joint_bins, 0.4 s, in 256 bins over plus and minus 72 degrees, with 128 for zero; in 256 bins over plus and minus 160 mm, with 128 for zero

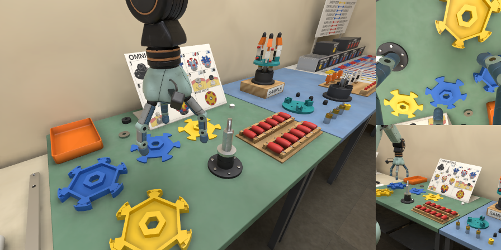R joints -18 17 98 -4 56 -12, 449 143 154, -1 -1 -100, 85 52 -1, 129, tips 0 -72 147, 63 36 147, -63 36 147. Torso joints 211. Base. Camera 183 350 376, 62 -60 -51, -71 -71 -2

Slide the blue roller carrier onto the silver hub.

118 152 95 127 137 122 232 128 128 128 128 128 128 128 128 128 128 128 128 128
